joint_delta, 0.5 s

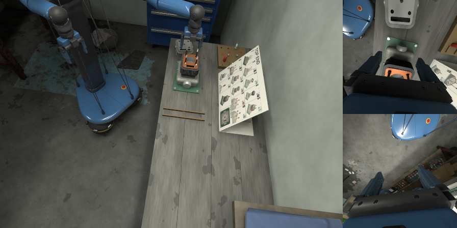R joints 3 -40 143 0 -98 -3, 217 -222 193, 10 0 -99, 0 100 0, 94. L joints 5 30 68 -2 -99 -60, 605 272 167, -2 4 -100, 81 58 0, 94. Torso joints 835. Base. Camera 1074 -620 1046, -26 44 -86, 78 62 8

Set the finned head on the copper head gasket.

R499500500500500501500 L598391566512551452500 B500500500
